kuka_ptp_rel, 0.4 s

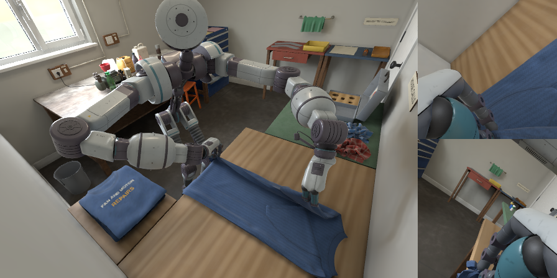R joints -56 117 62 125 139 -39 -83, 462 -97 61, -9 33 -94, -27 90 34, 0, tips 23 52 151, 32 69 154, 6 67 153. L joints 117 18 -86 61 93 -59 -33, 946 -29 144, 14 14 -98, -35 93 9, 0, tips 20 -55 151, 32 -68 155, 5 -65 153. Torso joints 395. Base. Camera 1077 -549 797, -64 44 -63, 61 78 -8

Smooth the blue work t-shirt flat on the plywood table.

R: PTP_REL {A1 -0.43, A2 -1.00, A3 -1.34, A4 -1.47, A5 5.33, A6 -0.66, A7 -6.59}
L: PTP_REL {A1 -0.92, A2 -4.64, A3 -1.05, A4 -4.30, A5 -2.27, A6 1.41, A7 0.01}
